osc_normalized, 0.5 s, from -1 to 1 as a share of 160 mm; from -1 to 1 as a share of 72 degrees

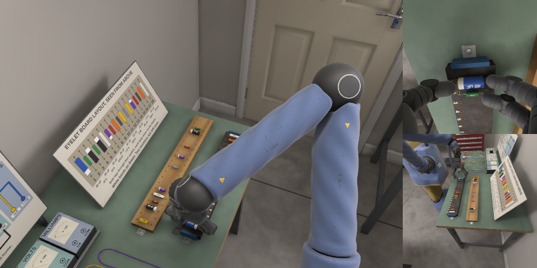R 496 -351 885, 1 -20 -98, 99 -10 3, 42, tips 0 -33 159, 15 34 160, -15 30 160. Base. Camera 232 147 1945, 28 -60 -75, -91 -42 0

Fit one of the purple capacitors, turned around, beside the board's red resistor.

[0.000, 0.000, 0.000, 0.000, 0.000, 0.000, 0.37, 0.000, -0.013, -0.006, 0.000, 0.000, -0.004, 0.000, 0.017, 0.000, 0.000, 0.000, 0.000]
